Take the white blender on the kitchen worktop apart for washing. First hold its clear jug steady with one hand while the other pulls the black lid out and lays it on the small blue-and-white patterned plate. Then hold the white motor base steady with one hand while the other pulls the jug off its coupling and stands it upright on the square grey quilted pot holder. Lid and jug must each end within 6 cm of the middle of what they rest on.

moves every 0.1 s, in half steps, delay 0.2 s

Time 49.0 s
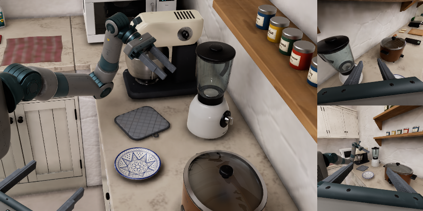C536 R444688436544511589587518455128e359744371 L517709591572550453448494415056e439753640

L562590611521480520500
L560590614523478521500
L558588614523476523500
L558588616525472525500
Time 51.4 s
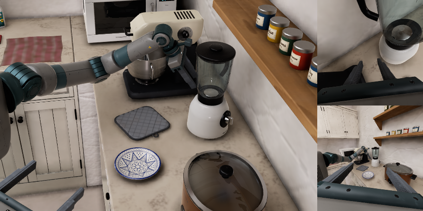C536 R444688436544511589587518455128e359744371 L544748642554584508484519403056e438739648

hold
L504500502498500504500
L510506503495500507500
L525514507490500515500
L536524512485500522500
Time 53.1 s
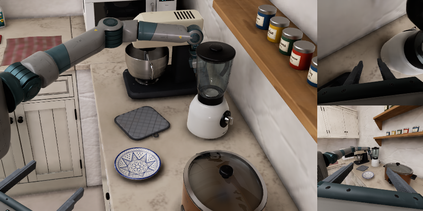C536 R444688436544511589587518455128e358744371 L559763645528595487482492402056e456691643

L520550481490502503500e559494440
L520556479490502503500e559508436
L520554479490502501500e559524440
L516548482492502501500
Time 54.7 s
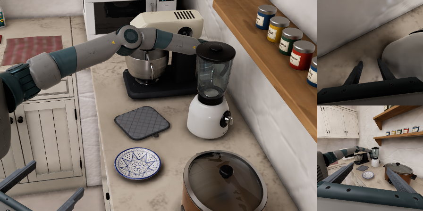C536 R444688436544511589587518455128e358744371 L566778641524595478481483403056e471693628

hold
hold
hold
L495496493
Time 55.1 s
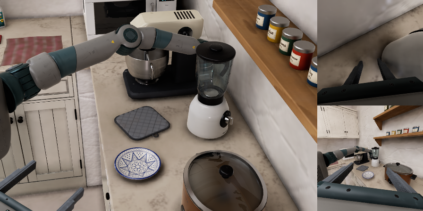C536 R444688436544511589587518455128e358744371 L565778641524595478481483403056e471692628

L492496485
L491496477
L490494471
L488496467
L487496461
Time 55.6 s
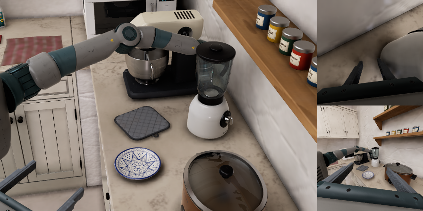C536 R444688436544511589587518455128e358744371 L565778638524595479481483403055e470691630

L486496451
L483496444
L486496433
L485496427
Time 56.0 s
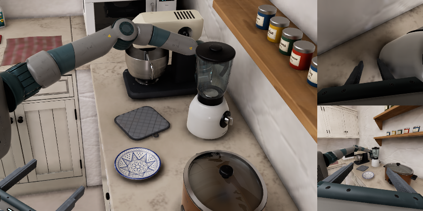C536 R444687437544511589588517455128e359744371 L564778637525595481482485403052e467688633

L489494427
L485492429
L487490439
L483490442
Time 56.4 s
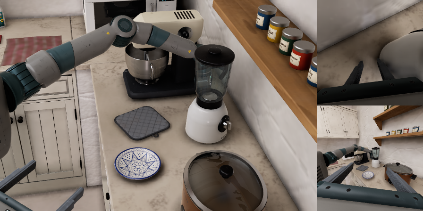C536 R444688436544511589587518455128e358745371 L563779629524595481481486403052e466685633

L482490448
L481490444
L481492444
L483492440
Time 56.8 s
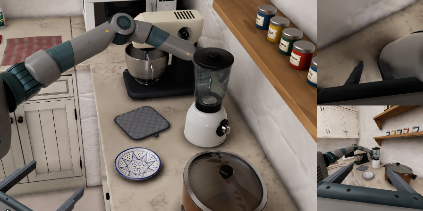C536 R444688436544511589587518455128e358744371 L562779623525595481481486403053e465683634

L483492440
L484492437
L485492439
L485492439
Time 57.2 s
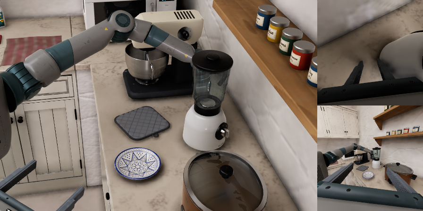C536 R444688436544511589587518455128e358744371 L560779618524595481481486403052e465680633

L485492439
L485492439
L485492439
L487490439
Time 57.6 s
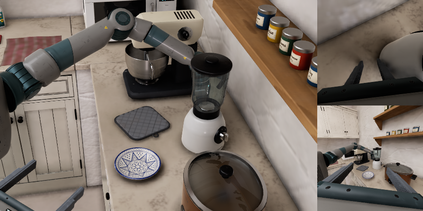C536 R444687436544511589587518455128e358744371 L559779612524595481481486403053e465678632

L487492439
L487492441
L486492447
L489494455
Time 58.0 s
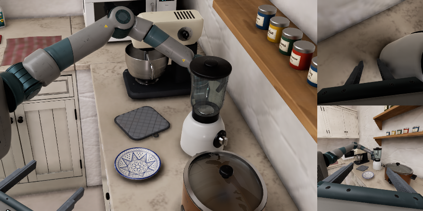C536 R444688436544511589587518455128e358744371 L557778606524595481481486403053e465675631

L492494471
L497492490
L500492504
L502494516
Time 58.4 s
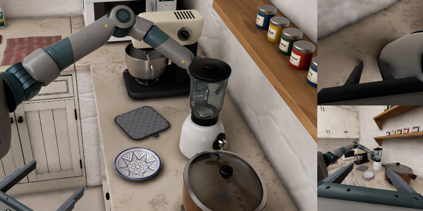C536 R444688436544511589587518455128e358744371 L557778603524595480480485403054e466674630

L502494518
L498496518
hold
hold
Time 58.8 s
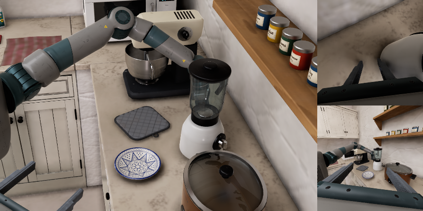C536 R444688436544511589587518455128e358744371 L557778605524595479480483403056e465677631

hold
hold
hold
hold
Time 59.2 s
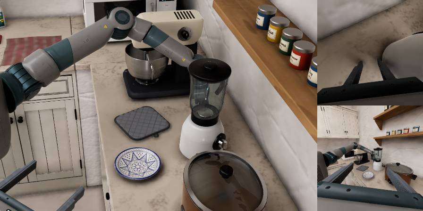C536 R444688436544511589588518455128e359744371 L557778606524595478481483403056e465677632

L499496494
hold
L499496494
hold
L498496498
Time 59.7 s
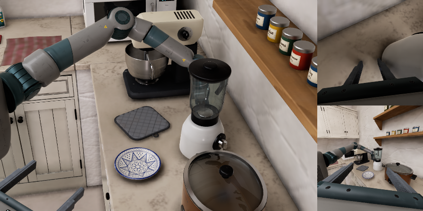C536 R444688436544511589587518455128e358744371 L558778605524595478481483403056e465677632

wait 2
L500496500500502496500
L504496498497506492500
L510496497496512484500
L518494496493518479500
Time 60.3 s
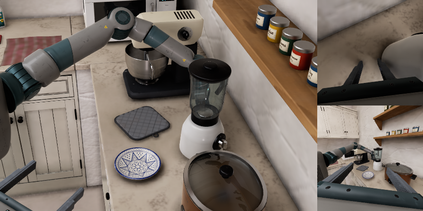C536 R444688436544511589587518455128e358744371 L558778605525594478479483404056e465677632

L526494495490526471500
L531494490488530467500
L532494484486532463500
L534492478484534464500
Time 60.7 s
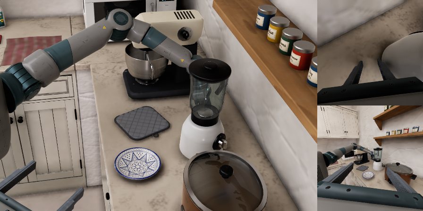C536 R444688436544511589587518455128e358744371 L561778604532591472469482407056e462684637

L529492476484532466500
L525492477484528470500
L520492481487522475500
L512492486490516481500
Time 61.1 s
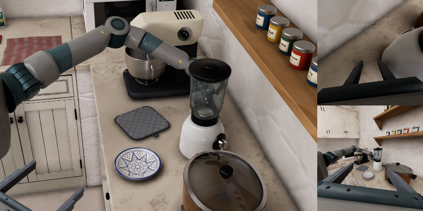C536 R444688436544511589587518455128e358744371 L567777601541581458450482416056e459693641

L503494488
L494496487
L486494482
L481496478
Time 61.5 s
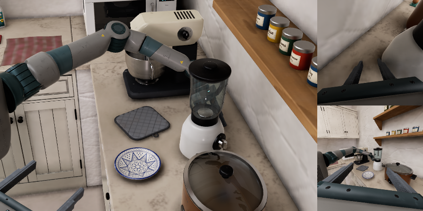C536 R444688436544511589587518455128e358744371 L569777599544575450441483421056e459696641

L477496475
L474496471
L470496465
L463496458
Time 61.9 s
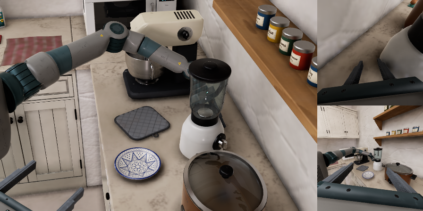C536 R444688436544511589587518455128e359744371 L568777597546574451441484421053e457697643

L460498452
L457496447
L457496445
L457494447
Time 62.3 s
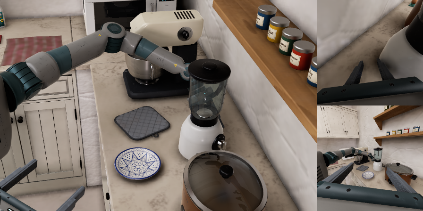C536 R444688436544511589587518455128e358744371 L565777593547574452442485420053e454701646

L458494453
L459492459
L459492461
L457492459
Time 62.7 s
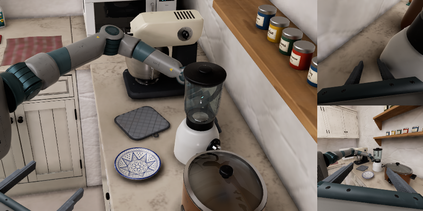C536 R444688436544511589587518455128e358744371 L562778587546575452441485420053e452704647

L457492457
L456492455
L459492457
L459492457
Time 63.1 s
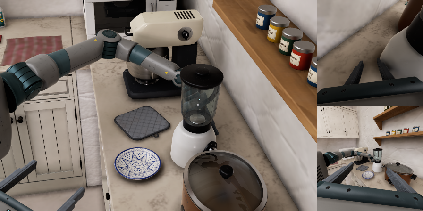C536 R444688436544511589587518455128e358744371 L558778584546575452442485420053e450709649

L461492458
L463492460
L465494464
hold
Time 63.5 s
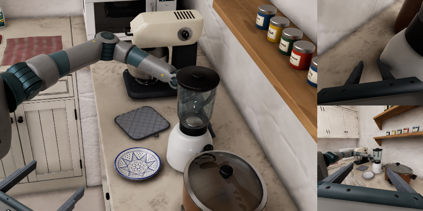C536 R444688436544511589587518455128e358744371 L555777580546575452442485420053e448711650

L484492488
L496494500
L505494511
L510494519
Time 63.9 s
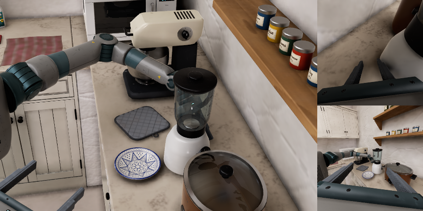C536 R444688436544511589587518455128e358744371 L553777577546574452441485421054e447712650

L510494519
L504498518
hold
L497496504
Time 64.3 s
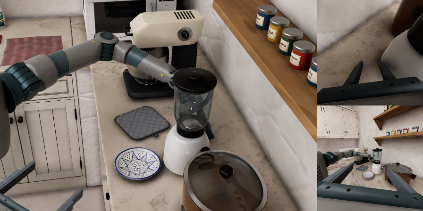C536 R443688436544511589587518455128e358744371 L555777579545574450441483421056e448711649

R494498497 L496494498
hold
R496500498 L496494497500500500504
R501504508 L492490501
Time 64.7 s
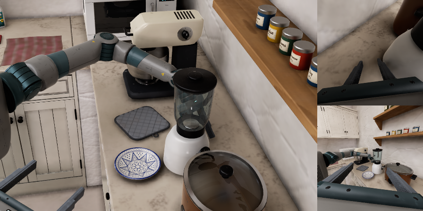C536 R444688436544511589587518455128e358744371 L555777580545574450441483421056e448711649

R508508519500502498500 L485478508
R519518542498504498500 L474458519
R530526563498508498500 L461434529
R543538588496510497500 L448410536
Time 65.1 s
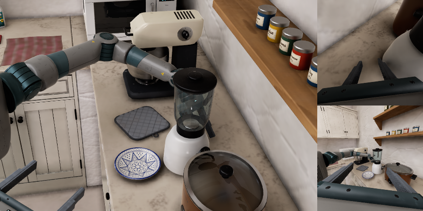C536 R445689438545511589587517454128e359745372 L554775581545574450441483421060e446715650

R553546604496512497500 L439392542502500498500
R558552614494514497500 L432378538
R561554620496514497500 L429372531502500498500
R563554619496514497500 L428368519502500498500e473512511
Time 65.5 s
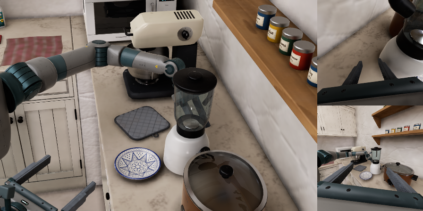C536 R452694450549512586585515450128e364749376 L547763586545574450441483421060e438725653

R563554619495514495500 L426366507503500496500
R563554621493514495500 L427366497503500496500
R563554621493514495500e567534572 L426366491503500496500
R563554621494514497500 L428366487503500494500
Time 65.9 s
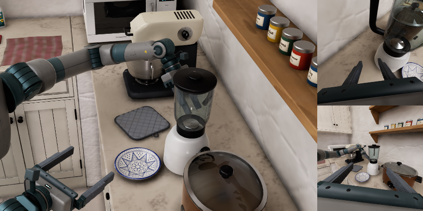C536 R462703468555514582581512443128e373753383 L537743589547574451441485421060e434727655

R565552621496514497500 L428364485503500494500
R567552619496514497500 L433362480503500494500
R569552619496514497500 L439360475503502494500
R570552616496514497500 L448360466503502494500
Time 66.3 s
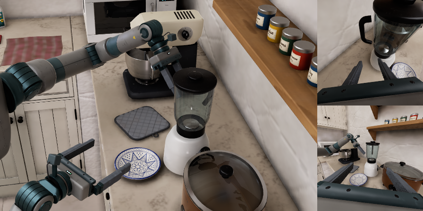C536 R473711487561515578577509437128e384758396 L526723588550573453441488420060e435725655

R572552616494514497500 L459360459505500493500
R572552616494514497500 L471362447505500491500
R574552614494514497500 L488364437505500491500
R576552614496514497500 L505370427505500491500
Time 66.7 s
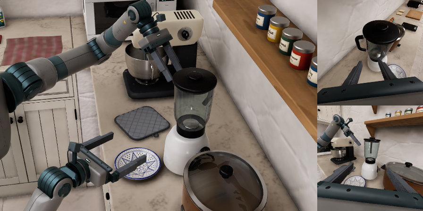C536 R484720505567516573573506432128e393764412 L519703584552572454440492420060e442714653

R580552611496512497500 L522378419505500491500
R582552611496512497500 L535396419503500492500
R583550607496512498500 L541414425503500492500
R578546599496510498500 L535438439
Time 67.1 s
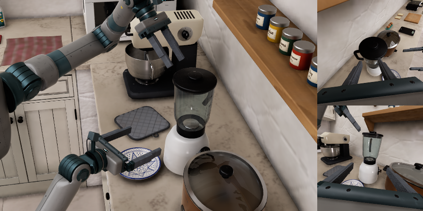C536 R497728522571516568569503427128e400767431 L520683573555571456440497420060e450695648

R571540588496508498500 L527458456501500494500
R556530566498508498500 L513476474
R540522544
R521512524 L499492494
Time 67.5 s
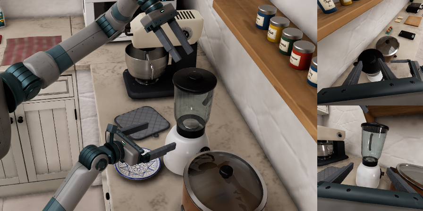C536 R509735537575517564565500424128e404767447 L526674564557570457440500420060e454684644

R509506511
hold
hold
hold
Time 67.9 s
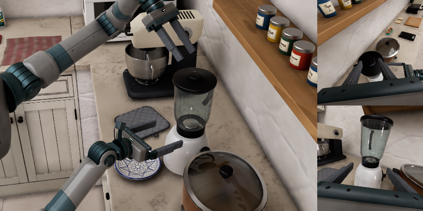C536 R513737541576517563564500423128e405767451 L526673563558569457440500420060e454684644

hold
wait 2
R494496497 L494498503
R494494497
hold
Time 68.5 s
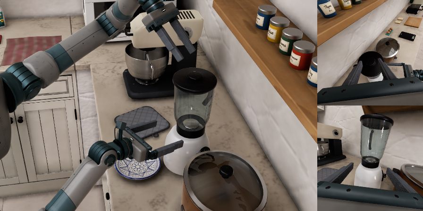C536 R513737541576517563564500423128e405767451 L526673563558569457440500420060e454684644

hold
hold
hold
Re512482480
Re521464459
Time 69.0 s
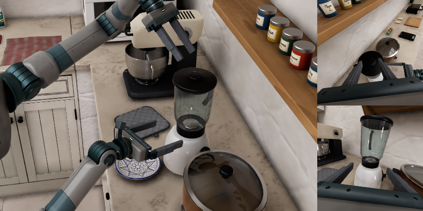C536 R513737541576517563564500423128e405767451 L526673563558569457440500420060e454684644

Re529448440
Re532436434
Re532430434
R496498500e533424438
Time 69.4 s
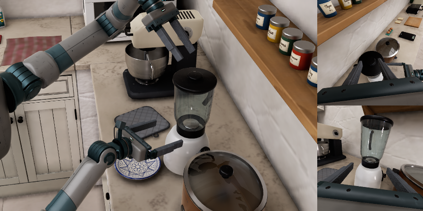C536 R513736541576517563563500423128e408762444 L526673563558569457440500420060e454684644

Re531420442
R498500500498498500492e530422450 L496496500500500500512
R505502505e525438473
R514504512e522456499 L496498498
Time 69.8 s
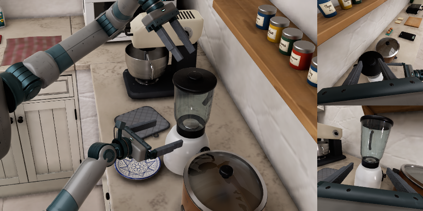C536 R513737541576517563564500423120e412751434 L526673563558569457440500420072e454684644

R532508528500500500500e524468529 L500504496
R550512544 L505514493
R563518557 L516528486
R570520560 L526542481
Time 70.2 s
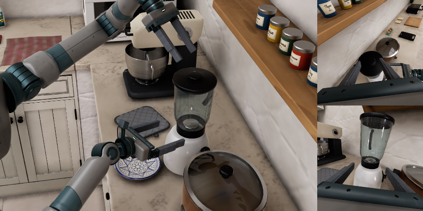C536 R517738544576517563564500423120e416745436 L527674563558569457440500420072e454685644

R565518555 L531552476
R556514546 L533556474
R543510535e521464558 L529552476
R529504527e517464544 L522544479
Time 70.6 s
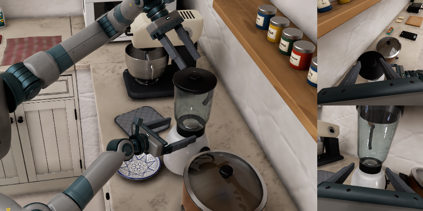C536 R529741554576517563564500423120e420741448 L532682559558570457440500420072e455686644

R518500518 L516536484
L511526489
L505516493
L500508496
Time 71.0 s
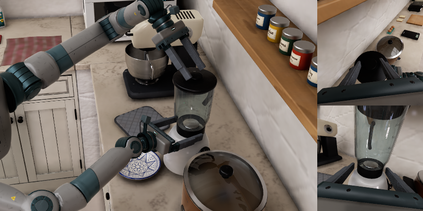C536 R533742557576517563564500423120e422737453 L535688557558570457440500420072e455687644

hold
hold
hold
hold
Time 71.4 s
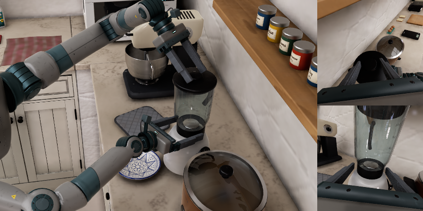C536 R533742557576517563564500423120e422736453 L535689557558569457440500420072e455688644

R496498498500500500474 L498500500500500500460
L498500500500500500460
L498500500502498500460
L498500498502500500490
L498500498502500500490
